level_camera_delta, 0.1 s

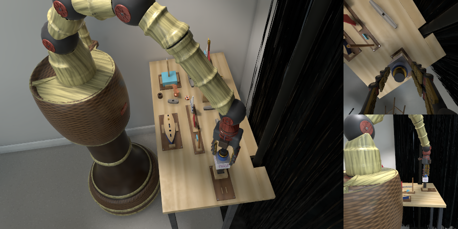R 135 917 487, -1 100 1, 88 1 -47, 62. Camera 1098, -6 80 60, 100 7 0

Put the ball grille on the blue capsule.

R499499501500500500508
